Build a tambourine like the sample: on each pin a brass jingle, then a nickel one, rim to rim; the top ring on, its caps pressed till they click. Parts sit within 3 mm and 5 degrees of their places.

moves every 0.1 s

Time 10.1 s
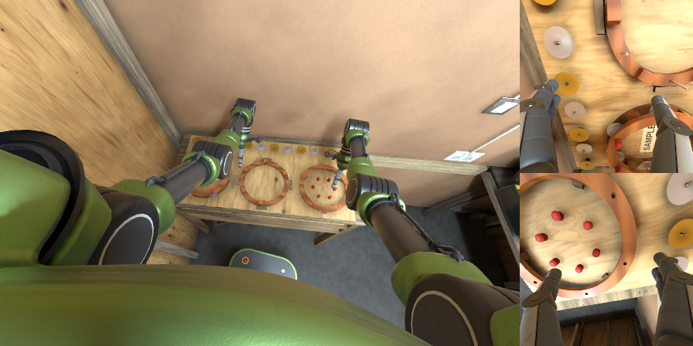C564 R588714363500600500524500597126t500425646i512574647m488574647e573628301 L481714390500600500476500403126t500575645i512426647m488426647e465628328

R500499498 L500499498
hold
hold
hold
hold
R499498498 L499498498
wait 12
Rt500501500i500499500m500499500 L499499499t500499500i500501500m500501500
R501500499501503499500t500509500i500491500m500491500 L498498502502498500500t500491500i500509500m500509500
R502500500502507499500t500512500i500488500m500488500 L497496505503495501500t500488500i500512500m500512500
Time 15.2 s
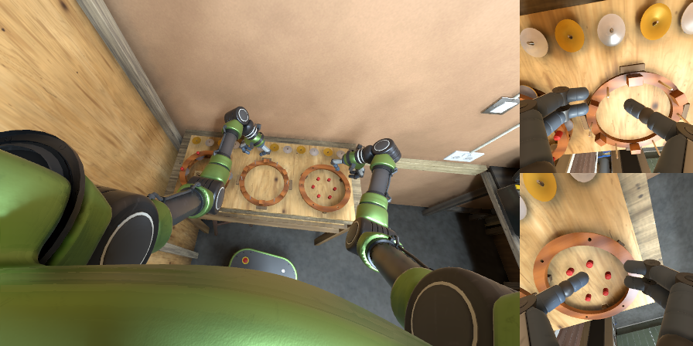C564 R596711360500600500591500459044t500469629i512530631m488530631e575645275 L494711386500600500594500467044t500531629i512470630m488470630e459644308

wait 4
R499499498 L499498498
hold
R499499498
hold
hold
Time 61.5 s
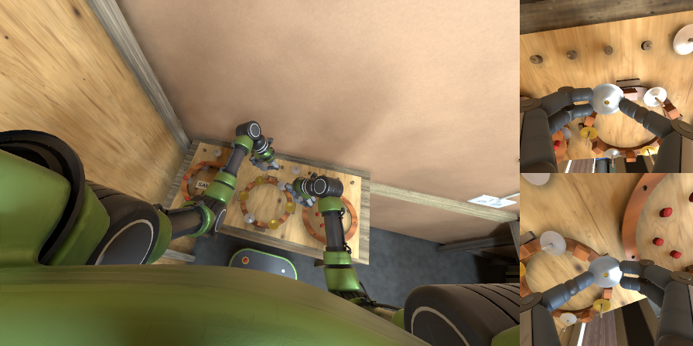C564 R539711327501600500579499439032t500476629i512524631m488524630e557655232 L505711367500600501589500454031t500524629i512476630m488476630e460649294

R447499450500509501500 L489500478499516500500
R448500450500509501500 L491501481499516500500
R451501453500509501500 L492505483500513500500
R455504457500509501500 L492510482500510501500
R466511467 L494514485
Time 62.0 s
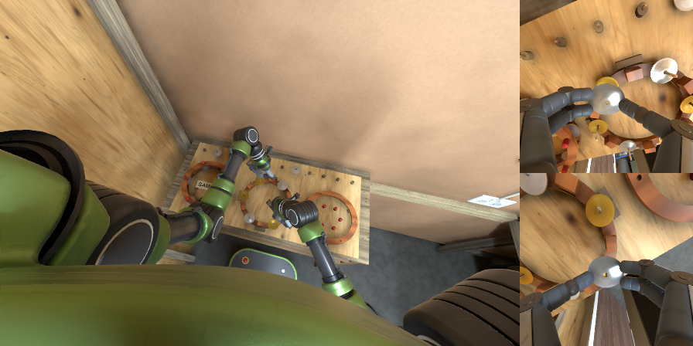C564 R519712309501600500571500429032t500476629i512524631m488524630e565652217 L501713360500600500578500438031t500524629i512476630m488476630e458651290

R478518478 L496515490
R489516488
L499505498
hold
R500501499
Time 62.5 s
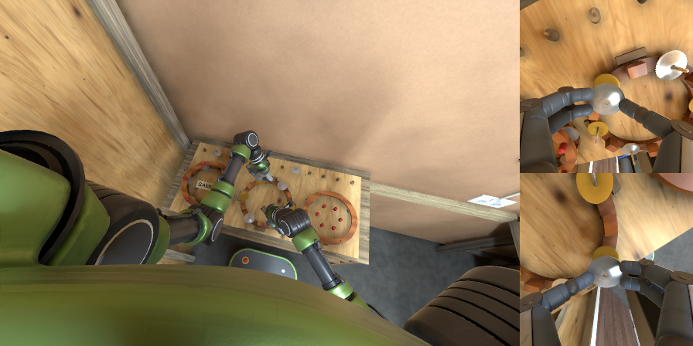C564 R515717304500600500569500428032t500476629i512524631m488524630e568651216 L500717358500600500578500437031t500524629i512476630m488476630e458651288

R500500499 L500500499
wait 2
R500501500 L500501499
R500503501 L499503499
R500507500 L499506499
R500509500 L499508499
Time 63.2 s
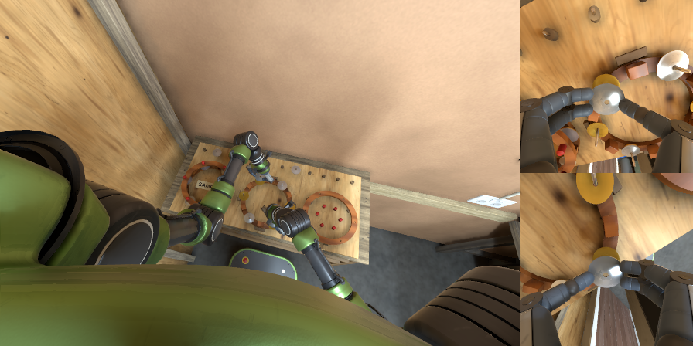C564 R515717305500600500570500428032t500476629i512524631m488524630e568652217 L500718358500600500578500437031t500524629i512476630m488476630e458651288

R500511499 L500510499
R500511499 L500510499
R500508499 L500507499
hold
hold
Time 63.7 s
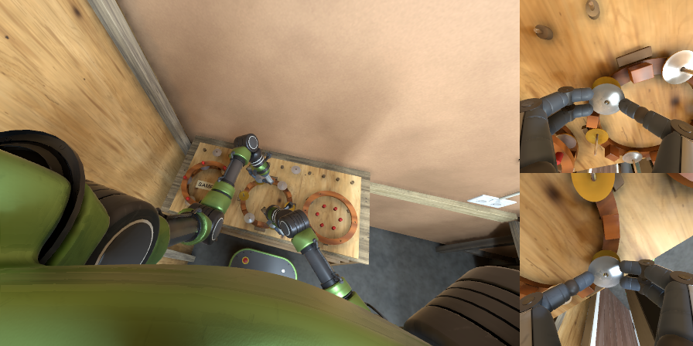C564 R515722305500600500570500428032t500476629i512524631m488524630e568652217 L500722358500600500578500437031t500524629i512476630m488476630e458651289

hold
hold
hold
R500500499
hold
R500501499
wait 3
R500509499 L500510499
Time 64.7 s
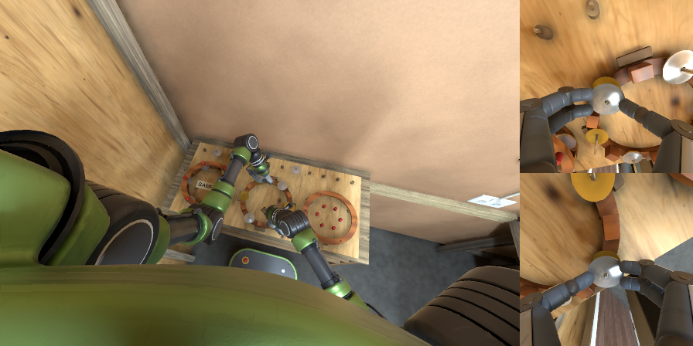C564 R515722305500600500570500428032t500476629i512524631m488524630e568652217 L500722358500600500578500437031t500524629i512476630m488476630e458651289

R500517499i500498499m500498500 L500518499t500499500
R500518499t500501500i500499500m500499500 L500518499t500499500m500500501
Rt500499500i500501500m500501500 Lt500501500i500499500m500499500
Rt500497500i500502500m500502500 Lt500503500i500498500m500498500
Rt500496500i500504500m500504500 Lt500504500i500496500m500496500
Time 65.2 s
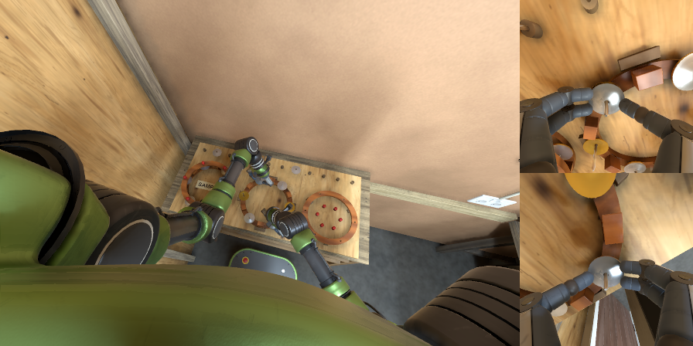C564 R515727305500600500570500428033t500475629i512525631m488525630e567652218 L500727358500600500578500437033t500525629i512475630m488475630e458651290

Rt500495500i500505500m500505500 Lt500505500i500495500m500495500
Rt500496500
Rt500497500 Lt500503500
R500497499 L499497499
R500485499 L500484500
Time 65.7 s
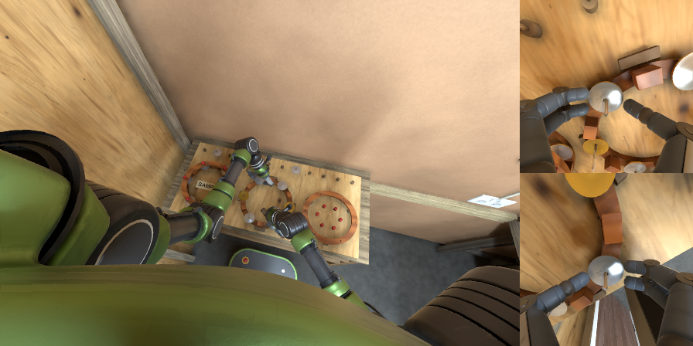C564 R515727305500600500570500428044t500469629i512530631m488530630e567652218 L500727358500600500578500437043t500530629i512470630m488470630e458651290

R500470501 L498470500
R504459511 L491459506500499500500
R510456523500499500500 L482458512500497500500
R518467540500497500500 L472469520500490500500
R523482552500495500500 L464483526500484500500
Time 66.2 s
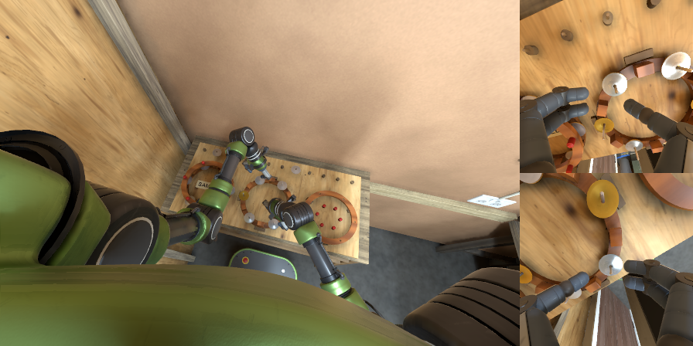C564 R518713311499600500570500429044t500469629i512530631m488530630e564653220 L495713362500600500580500440043t500531629i512470630m488470630e457651290

R526494561500494499500 L455494532500479500500
R528498563500494499500 L449498537500478500500
R528499563500494499500 L444499539500477500500
R529499563500494500500 L443499540500477500500
R529499563500494500500 L443499541500477500500
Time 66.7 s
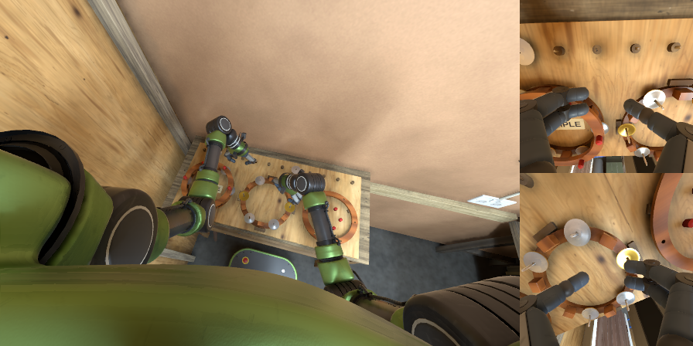C564 R529712337500600499576500435044t500469629i512530631m488530630e556655240 L475712376500600500595499467043t500531629i512470630m488470630e452649296

R529499563501495500500 L443499541500477501500
R529499563501495500500 L443499541501477501500
R528500562501495500500 L444499540501477501500
R527503559500494500500 L450502535501479501500
R524507552500495499500 L458507529500482500500
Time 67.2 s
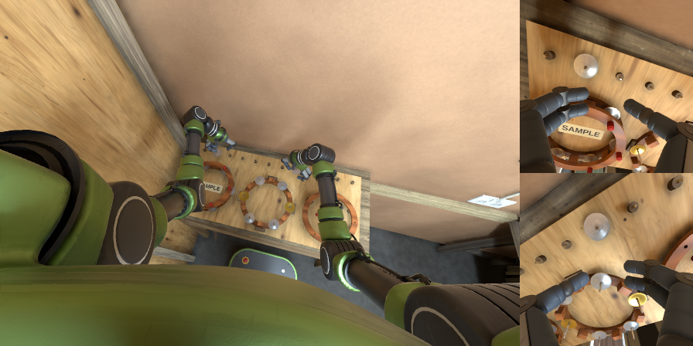C564 R541712363499600499581500441044t500469629i512530631m488530630e556650266 L452712393500600500600500500043t500531629i512470630m488470630e444644308

R518515537 L471515519501488500500
R511520521501498500500 L483520511
R506517508 L492517504501498501500
hold
hold
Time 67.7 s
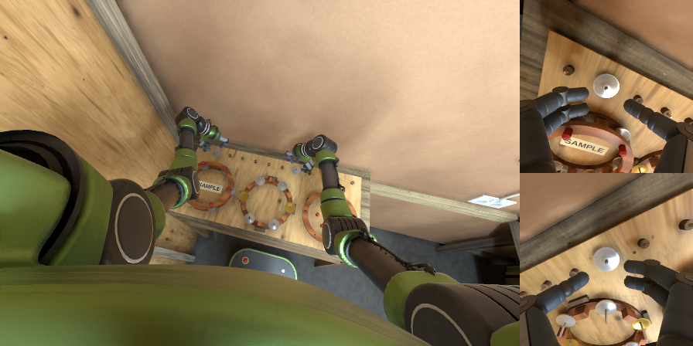C564 R546718373500600499583500444044t500469629i512530631m488530630e558645278 L444718399500600500599500510043t500531629i512470630m488470630e441640314

hold
hold
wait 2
R500499499
L502498499
hold
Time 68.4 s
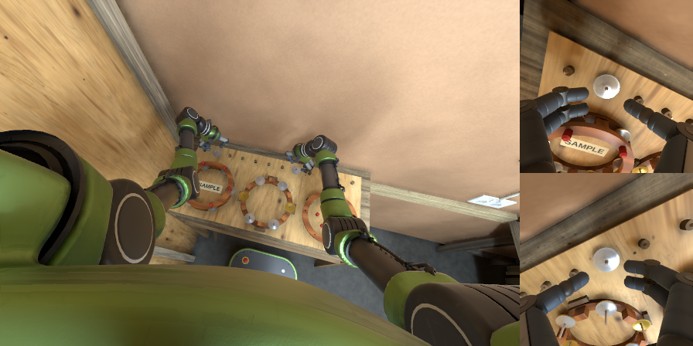C564 R546719373500600500583500444044t500469629i512530631m488530630e558645278 L444719399500600500599500510043t500531629i512470630m488470630e441640314

hold
hold
hold
R500512499 L501512498
R499525498 L501524498
R499532498 L501532497
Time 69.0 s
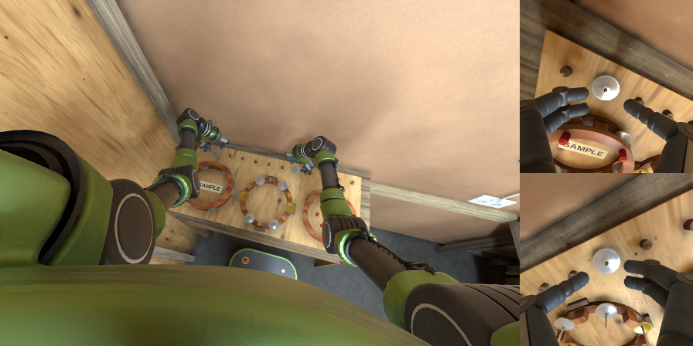C564 R545722373500600500583500444044t500469629i512530631m488530630e558645279 L444722399500600500599500510043t500531629i512470630m488470630e441639316

R499529498 L500529498
R500519499 L500519498
hold
hold
Rt500504500i500496500m500496500 Lt500496500i500504500m500504500
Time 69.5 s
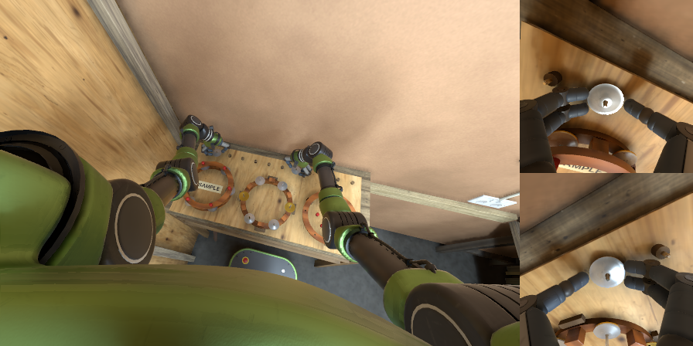C564 R545730373500600500583500444044t500469629i512530631m488530630e558644282 L444730398500600500599500510043t500531629i512470630m488470630e440636319

Rt500512500i500488500m500488500 Lt500489500i500512500m500512500
Rt500512500i500488500 Lt500489500i500512500
Rt500503500i500498500 Lt500491500i500505500m500505500
Rt500501499i500496498m500497498 Lt500499499i500502498m500502498
Rt500504497i500495497m500496497 Lt500497497i500504497m500503497
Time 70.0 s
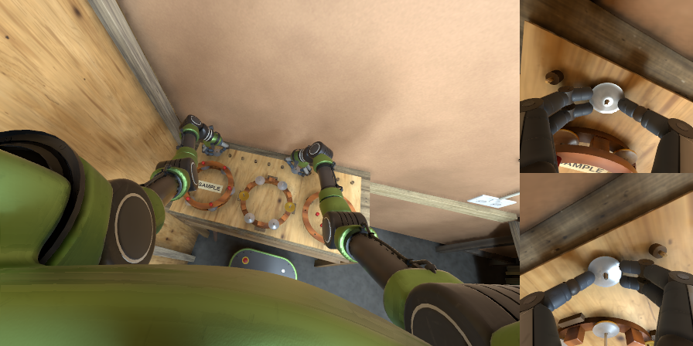C564 R546729373500600500583500444031t500477630i512524632m488524632e558644282 L444729399500600500599500510031t500523630i512475632m488476632e440636320

R499499499t500504498m500496498 L502498499
R499490499 L502485499t500496498i500506498m500505498
R499479499 L502469498
R499464498 L505453493
R499455495 L509446485500499500500
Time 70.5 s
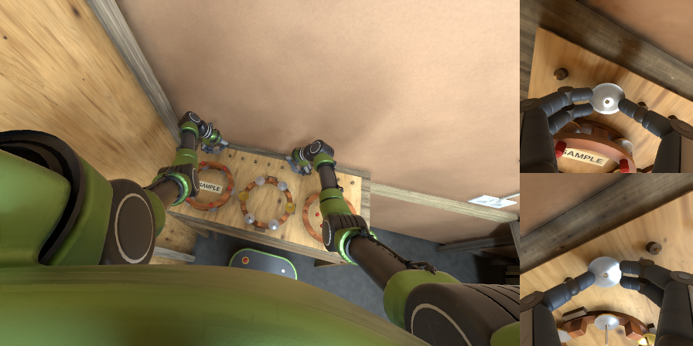C564 R545724373500600500583500444030t500477629i512524631m488524631e558645279 L444722398500600500600500510031t500524629i512475631m488476631e441640314

R497457483 L518457469500496500500
R495465471500499500500 L526473455500493500500
R492478459500498500500 L533489444499491500500
R491489451500497500500 L536495441500490500500
R490496447 L537498440500490500500
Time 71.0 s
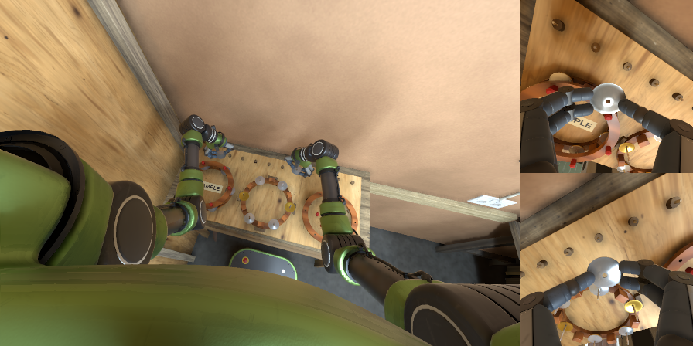C564 R543712362500600500584500446030t500477629i512523631m488524631e557651265 L454711382500600500598500519030t500524629i512476631m488477631e447651292

R489499446499497500500 L537499439500490500500
R488499447499497500500 L536500439500491500500
R488500447499497500500 L536500440499491499500
R489500447500497500500 L535500440499491499500
R489501447 L535500441500491499500
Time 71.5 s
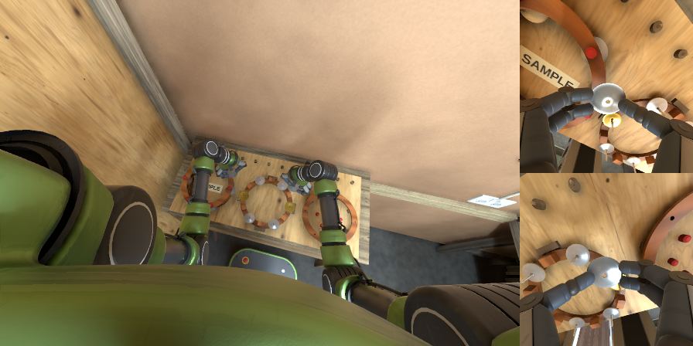C564 R538711340500600500586500449030t500477629i512523631m488524631e556655245 L469711358500600500595500532030t500524629i512476631m488477631e450655266

R489504451500498500500 L533501443500491500500
R491509458500498500500 L531504448500491500500
R494514471 L522511462
R497516483 L514518476
R498513493 L506516490
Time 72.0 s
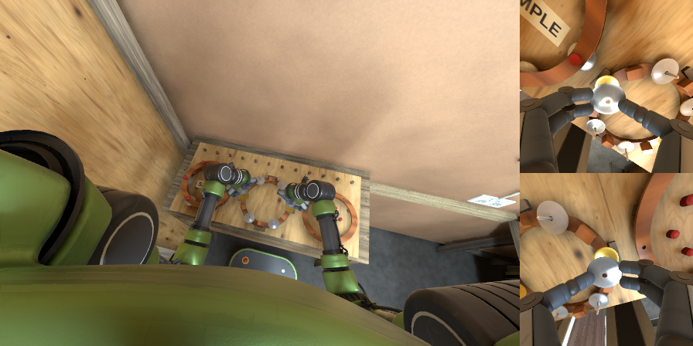C563 R535715326500600500587500451030t500477629i512523631m488524631e557655231 L481714340499600500591501542030t500524629i512476631m488477631e446653249

L502510496
hold
R500500499
hold
hold
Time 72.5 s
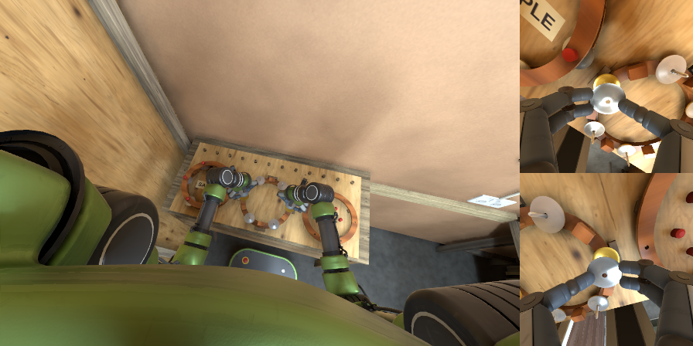C564 R534717325500600500587500451030t500477629i512523631m488524631e557654230 L481717338500600500591500542030t500524629i512476631m488477631e445653247

hold
hold
hold
hold
R501501499 L499501499
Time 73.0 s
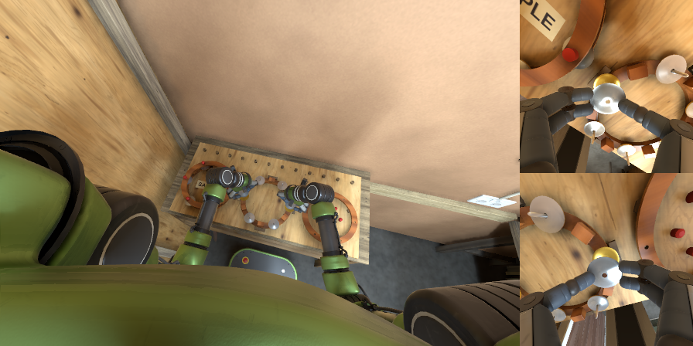C564 R534717325500600500587500451030t500477629i512523631m488524631e557654230 L481717338500600500591500542030t500524629i512476631m488477631e445653247

R501503499 L499503498
R501506499 L499507498i500504499m500503499
R500508499 L499510498
R500509499 L499511499
R500509499 L500510499
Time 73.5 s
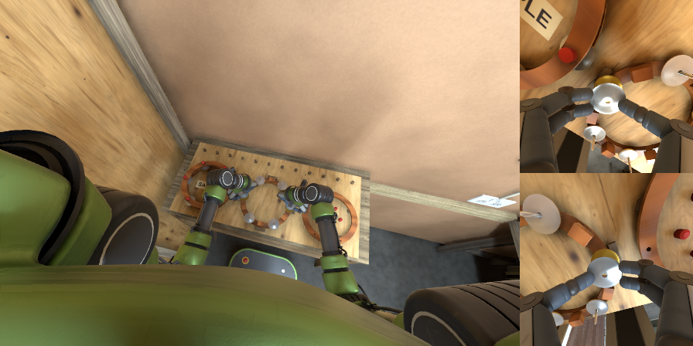C564 R535720325500600500587500451030t500477629i512523631m488524631e557654231 L481720338500600500591500542030t500524629i512476631m488477631e445653248

R500507500 L500507499
L500504499
hold
hold
hold
R500509498 L500509499
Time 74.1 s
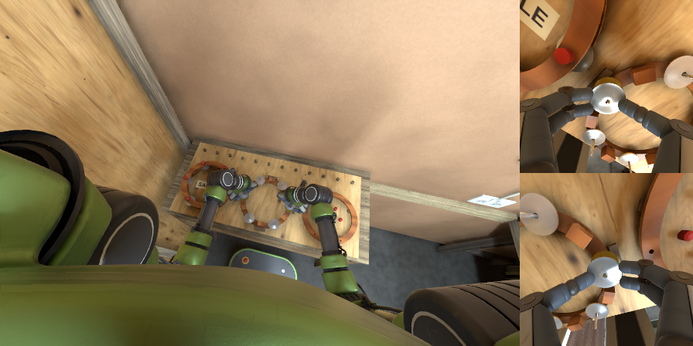C564 R535722325500600500587500451030t500477629i512523631m488524631e557655231 L481722338500600500591500542030t500524629i512476631m488477631e445653248

R500517498t500503498i500497499m500497499 L500518499t500497498i500503499m500502499
R500518498t500501500i500499500m500499500 L500518499t500499500i500501500m500501500
Rt500499500i500501500m500501500 Lt500501500i500499500m500499500
Rt500498500i500503500m500502500 Lt500502500i500498500m500498500
Rt500496500i500504500m500504500 Lt500504500i500496500m500496500
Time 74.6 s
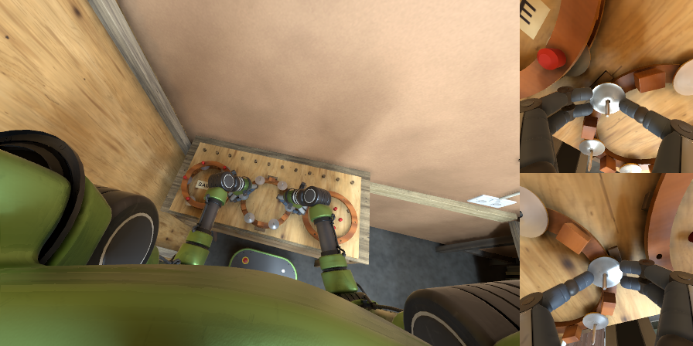C564 R535727325500600500587500451033t500475629i512525631m488525631e557655231 L481727338500600500591500542033t500525629i512474631m488475631e446653249

Rt500495500i500505500m500505500 Lt500505500i500495500m500495500
Rt500494500i500504500 Lt500505500m500495500
Rt500496500
hold
Ri500501499
R500497500t500504500i500496499m500496499 L500497499t500497501i500504500m500504500
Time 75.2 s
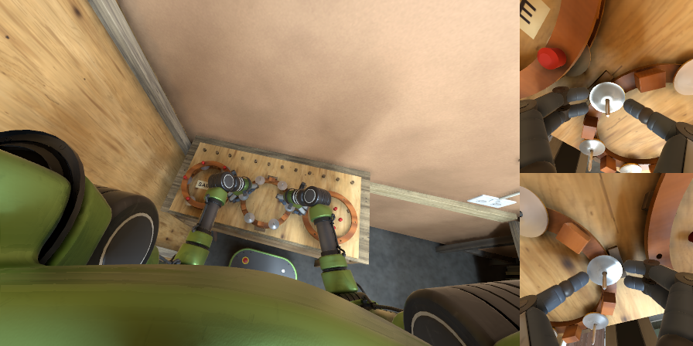C564 R535727325500600500587500451044t500469629i512530631m488530631e557655232 L481727338500600500591500542043t500530629i512470631m488470631e446653249

R500485500t500502499i500498499m500498499 L500485499t500498500i500502499m500502499
R502472499t500503500i500497500m500497500 L502470498t500497501i500503500m500503500
R510460495t500502500i500499500m500499500 L511458495t500498499m500502499
R522457490t500504499i500497499m500497499 L524456489500502500500t500496498i500503499m500503499
R538467484500501500500t500501500i500499500m500499500 L540468484500505500500t500499500i500501500m500501500
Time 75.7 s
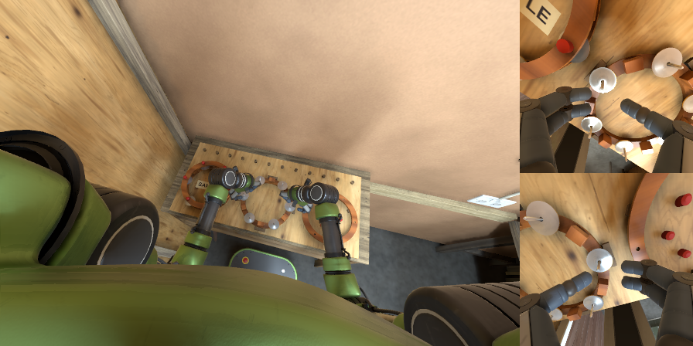C564 R539714323500600500587500451035t500474629i512526630m488526630e557654229 L485714337500600500591500541035t500526628i512474630m488474630e444653247

R551482479 L553482479500508500500
R559494476499502500500 L562494476500510500500t500502501
R561498475499502500500 L565498475500510499500
R562500475 L566500475500510499500
R562500475500502499500 L566500474500510499500
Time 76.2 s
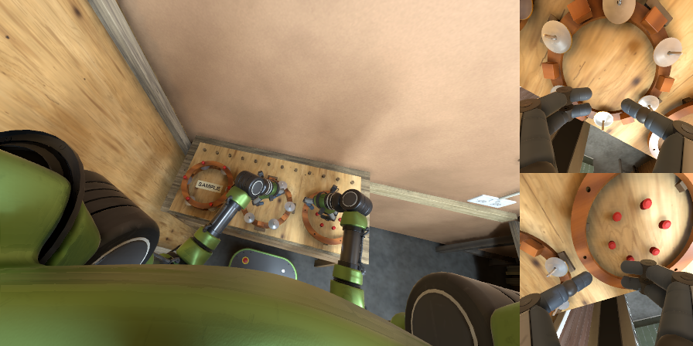C564 R563711314499600500586501449036t500473629i512526630m488526630e552653223 L511711327499600500596501528036t500527629i512474631m488474631e440654253

R562500475500502499500 L567499474500510499500
R562500475500502499500 L566500474499509499500
R562500475499502499500 L566499474499509499500
R562501476499502499500 L565500475500509499500
R559504477499502499500 L562503476500509499500
